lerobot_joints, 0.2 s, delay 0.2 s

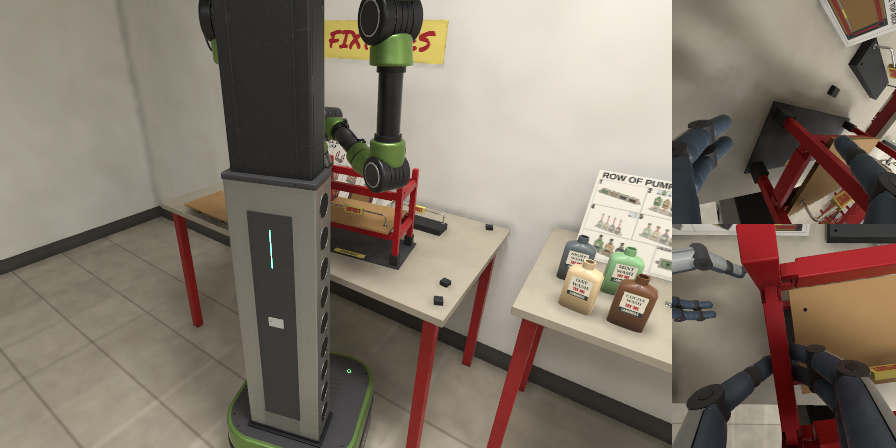R joints -47 -10 122 9 -71 145, 356 55 999, 24 -8 -97, -22 -97 2, 9, tips 0 -16 145, 12 10 146, -12 11 146. L joints 13 9 69 72 -97 86, 483 135 885, -10 -56 -82, 17 -82 54, 100, tips 0 59 145, 12 -58 146, -12 -58 146. Torso joints 761. Base. Camera -970 -418 1477, 86 27 -44, 30 -95 1
{"right_j1.pos": -47.2, "right_j2.pos": -10.2, "right_j3.pos": 121.6, "right_j4.pos": 9.0, "right_j5.pos": -71.5, "right_j6.pos": 144.9, "right_grip.pos": 7, "right_thumb_x.pos": 0.0, "right_thumb_y.pos": -15.5, "right_thumb_z.pos": 144.9, "right_index_x.pos": 11.5, "right_index_y.pos": 10.5, "right_index_z.pos": 146.2, "right_middle_x.pos": -11.5, "right_middle_y.pos": 11.5, "right_middle_z.pos": 145.6, "left_j1.pos": 13.3, "left_j2.pos": 9.0, "left_j3.pos": 69.0, "left_j4.pos": 71.6, "left_j5.pos": -97.0, "left_j6.pos": 85.6, "left_grip.pos": 79, "left_thumb_x.pos": 0.0, "left_thumb_y.pos": 58.7, "left_thumb_z.pos": 145.2, "left_index_x.pos": 11.5, "left_index_y.pos": -58.2, "left_index_z.pos": 146.4, "left_middle_x.pos": -11.5, "left_middle_y.pos": -57.8, "left_middle_z.pos": 146.5, "t1.pos": 761.4, "forward.pos": 0.0, "left.pos": 0.0, "turn_left.pos": 0.0}

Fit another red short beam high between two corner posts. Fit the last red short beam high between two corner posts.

{"right_j1.pos": -47.2, "right_j2.pos": -10.2, "right_j3.pos": 121.3, "right_j4.pos": 9.1, "right_j5.pos": -71.3, "right_j6.pos": 144.9, "right_grip.pos": 8, "right_thumb_x.pos": 0.0, "right_thumb_y.pos": -16.9, "right_thumb_z.pos": 145.0, "right_index_x.pos": 11.5, "right_index_y.pos": 12.0, "right_index_z.pos": 146.3, "right_middle_x.pos": -11.5, "right_middle_y.pos": 13.0, "right_middle_z.pos": 145.6, "left_j1.pos": 13.3, "left_j2.pos": 9.0, "left_j3.pos": 69.0, "left_j4.pos": 71.6, "left_j5.pos": -97.0, "left_j6.pos": 85.6, "left_grip.pos": 79, "left_thumb_x.pos": 0.0, "left_thumb_y.pos": 58.6, "left_thumb_z.pos": 145.2, "left_index_x.pos": 11.5, "left_index_y.pos": -58.1, "left_index_z.pos": 146.2, "left_middle_x.pos": -11.5, "left_middle_y.pos": -58.2, "left_middle_z.pos": 146.3, "t1.pos": 761.2, "forward.pos": -0.1, "left.pos": 0.0, "turn_left.pos": 0.0}
